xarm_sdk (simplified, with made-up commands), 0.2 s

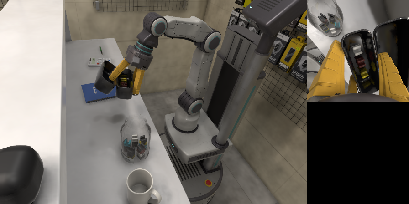R 411 61 206, 43 7 -90, 88 -25 40, 91. Camera 540 660 643, -29 -71 -64, -94 32 7
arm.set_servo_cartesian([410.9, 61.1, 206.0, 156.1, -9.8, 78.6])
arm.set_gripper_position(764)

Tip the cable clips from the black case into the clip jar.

arm.set_servo_cartesian([419.9, 77.5, 239.4, 153.1, -15.8, 73.7])
arm.set_gripper_position(680)
